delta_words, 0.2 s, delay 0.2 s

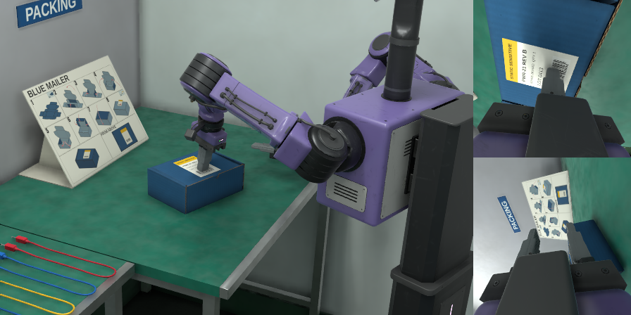R 90 803 1986, -89 7 45, 5 100 -5, 47. L -60 835 1837, -13 98 12, 71 18 -69, 0. Base. Camera 929, 2 40 92, 100 -4 0

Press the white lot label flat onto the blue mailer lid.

R right 0 L left 21 up 45 near 19 tipaway 0 B500500500
